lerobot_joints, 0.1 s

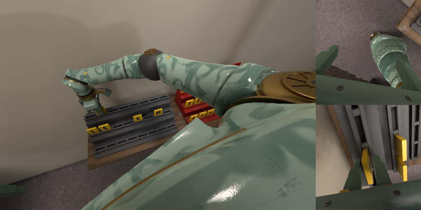R joints 78 2 -94 57 -128 92 -41, 516 0 957, 0 1 -100, -95 33 0, 23. L joints 112 79 -120 134 113 -95 84, 312 329 1069, 0 0 -100, 0 -100 0, 110. Torso joints 438. Base. Head -38 56. Camera 92 -43 1463, 44 -34 -83, -61 -79 0
{"right_j1.pos": 77.7, "right_j2.pos": 1.8, "right_j3.pos": -94.5, "right_j4.pos": 57.4, "right_j5.pos": -128.0, "right_j6.pos": 92.4, "right_j7.pos": -41.1, "right_grip.pos": 21, "left_j1.pos": 112.2, "left_j2.pos": 79.0, "left_j3.pos": -119.8, "left_j4.pos": 134.4, "left_j5.pos": 113.4, "left_j6.pos": -95.2, "left_j7.pos": 83.8, "left_grip.pos": 100, "t1.pos": 437.6, "forward.pos": 0.0, "left.pos": 0.0, "turn_left.pos": 0.0, "pan.pos": -37.9, "tilt.pos": 55.9}

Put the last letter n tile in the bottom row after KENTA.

{"right_j1.pos": 77.7, "right_j2.pos": 1.8, "right_j3.pos": -94.5, "right_j4.pos": 57.5, "right_j5.pos": -128.0, "right_j6.pos": 92.4, "right_j7.pos": -41.1, "right_grip.pos": 0, "left_j1.pos": 112.2, "left_j2.pos": 79.0, "left_j3.pos": -119.8, "left_j4.pos": 134.4, "left_j5.pos": 113.4, "left_j6.pos": -95.2, "left_j7.pos": 83.8, "left_grip.pos": 100, "t1.pos": 437.6, "forward.pos": 0.0, "left.pos": -0.2, "turn_left.pos": 0.0, "pan.pos": -37.9, "tilt.pos": 55.9}
